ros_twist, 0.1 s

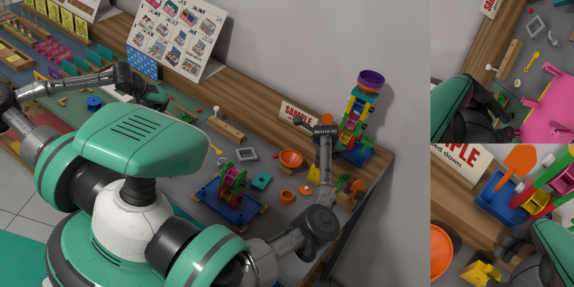R 752 -155 101, -1 0 -100, 100 -2 -1, 29, tips 15 25 125, 23 69 125, 7 69 126, -10 40 66, -21 39 60. L 445 316 198, 11 24 -97, -91 42 0, 0, tips 15 -37 125, 16 -57 126, 6 -43 74, -10 -40 66, -22 -39 60. Base. Camera -326 -439 1079, 62 41 -67, 62 -78 10

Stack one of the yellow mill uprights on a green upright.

right_twist: {linear: {x: 0.001, y: 0.004, z: -0.081}, angular: {x: 0.00, y: 0.00, z: 0.00}}
right_gripper: {position: 0.028}
right_thumb: {thumb_x: 0.000, thumb_y: 0.000, thumb_z: 0.000}
right_index: {index_x: 0.000, index_y: 0.000, index_z: 0.000}
right_middle: {middle_x: 0.000, middle_y: 0.000, middle_z: 0.000}
right_ring: {ring_x: 0.000, ring_y: 0.000, ring_z: 0.000}
right_little: {little_x: 0.000, little_y: 0.000, little_z: 0.000}
left_twist: {linear: {x: 0.000, y: 0.000, z: 0.000}, angular: {x: 0.00, y: 0.00, z: 0.00}}
left_gripper: {position: 0.000}
left_thumb: {thumb_x: 0.000, thumb_y: 0.000, thumb_z: 0.000}
left_index: {index_x: 0.000, index_y: 0.000, index_z: 0.000}
left_middle: {middle_x: 0.000, middle_y: 0.000, middle_z: 0.000}
left_ring: {ring_x: 0.000, ring_y: 0.000, ring_z: 0.000}
left_little: {little_x: 0.000, little_y: 0.000, little_z: 0.000}
cmd_vel: {linear: {x: 0.000, y: 0.000}, angular: {z: 0.00}}
